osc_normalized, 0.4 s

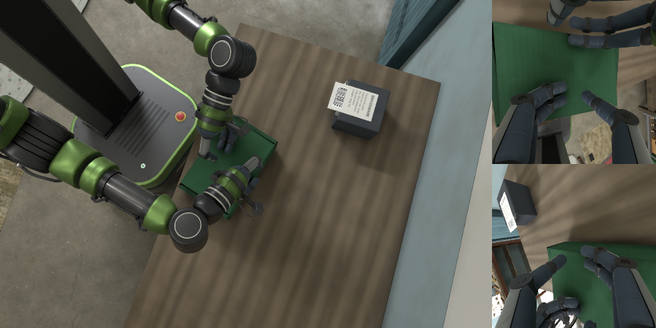R 619 5 106, 12 57 -81, 3 -82 -57, 23, tips 0 -20 145, 12 18 146, -12 22 147. L 521 -1 113, 25 -34 -91, -7 -94 33, 21, tips 0 20 145, 12 -19 146, -12 -18 147. Base. Camera 695 -127 929, -12 16 -98, 82 57 -1

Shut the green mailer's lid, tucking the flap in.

[-0.099, -0.194, 0.178, -0.130, 0.055, 0.030, 0.63, 0.000, 0.000, 0.000, 0.000, 0.000, 0.000, 0.000, -0.043, -0.013, -0.010, 0.000, -0.064, 0.000, 0.000, 0.000, 0.66, 0.000, 0.000, 0.000, 0.000, 0.000, 0.000, 0.000, 0.000, 0.000, 0.000, 0.000, 0.000]
